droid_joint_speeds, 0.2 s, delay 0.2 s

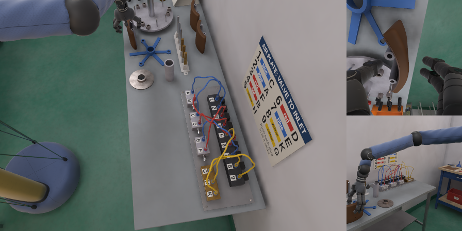R joints 68 67 -86 76 -56 -1 -10, 813 -685 108, 27 9 -96, -28 96 1, 90, tips 0 -62 177, 15 52 178, -15 50 178. Torso joints 897. Base. Camera -246 -1127 1041, 46 8 -88, 14 -99 -1

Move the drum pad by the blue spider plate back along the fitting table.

[-0.02, -0.01, 0.00, -0.01, 0.02, 0.00, 0.00, 0.54, 0.000, 0.028, 0.000, 0.000, -0.017, 0.000, 0.000, -0.006, 0.000, 0.000, 0.000, 0.000, 0.00]
